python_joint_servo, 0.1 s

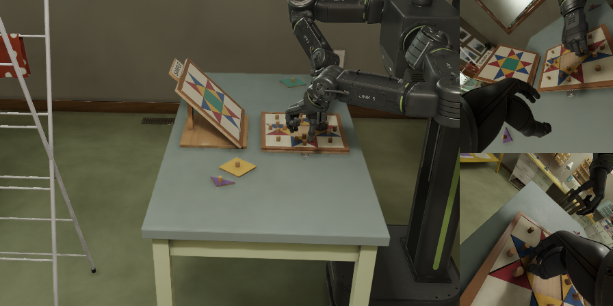R joints 89 20 -111 126 49 -44 46, 321 78 28, 0 0 -100, 23 97 0, 6, tips 12 31 104, 20 49 105, 5 49 105, -9 34 53, -18 33 48. L joints 114 92 -118 126 99 -51 -20, 399 295 112, 0 0 -100, -64 77 0, 48, tips 12 -9 104, 20 -70 105, 6 -69 105, -9 -34 55, -19 -34 49. Torso joints 652. Base. Camera 540 1665 797, 3 -88 -48, -100 -4 0
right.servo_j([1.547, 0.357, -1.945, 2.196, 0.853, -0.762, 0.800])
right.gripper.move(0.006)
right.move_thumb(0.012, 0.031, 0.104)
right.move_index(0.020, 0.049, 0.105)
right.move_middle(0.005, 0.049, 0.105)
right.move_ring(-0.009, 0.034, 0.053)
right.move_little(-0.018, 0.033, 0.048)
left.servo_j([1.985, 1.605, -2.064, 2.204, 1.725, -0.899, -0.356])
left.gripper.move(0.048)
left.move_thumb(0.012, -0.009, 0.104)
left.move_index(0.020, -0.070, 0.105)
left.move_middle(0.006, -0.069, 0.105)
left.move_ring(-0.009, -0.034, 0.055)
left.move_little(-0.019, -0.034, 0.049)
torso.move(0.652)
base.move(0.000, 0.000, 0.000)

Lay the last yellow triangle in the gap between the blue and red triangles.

right.servo_j([1.542, 0.356, -1.947, 2.194, 0.848, -0.761, 0.801])
right.gripper.move(0.002)
right.move_thumb(0.012, 0.032, 0.104)
right.move_index(0.020, 0.048, 0.105)
right.move_middle(0.005, 0.048, 0.105)
right.move_ring(-0.009, 0.035, 0.052)
left.move_thumb(0.013, -0.008, 0.104)
left.move_index(0.020, -0.071, 0.105)
left.move_little(-0.018, -0.034, 0.049)
